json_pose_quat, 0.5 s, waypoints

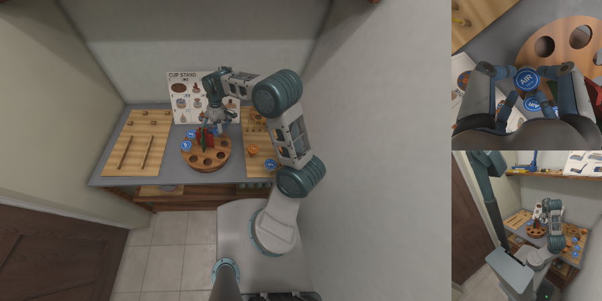R 547 195 127, 0 0 -100, -26 97 0, 59, tips 0 -39 157, 39 0 157, 0 39 157, -39 0 157. Base. Camera 10 162 732, 54 -1 -84, -2 -100 0
{"arm": {"position": [0.547, 0.195, 0.127], "rotation": [0.002, -0.130, 0.992, -0.002], "gripper": 0.059, "thumb": [0.000, -0.039, 0.157], "index": [0.039, 0.000, 0.157], "middle": [0.000, 0.039, 0.157], "ring": [-0.039, 0.000, 0.157]}, "base": [0.000, 0.000, 0.000]}

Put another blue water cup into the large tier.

{"arm": {"position": [0.510, 0.109, 0.175], "rotation": [0.000, -0.008, 1.000, -0.001], "gripper": 0.061, "thumb": [0.000, -0.040, 0.157], "ring": [-0.040, 0.000, 0.157]}}
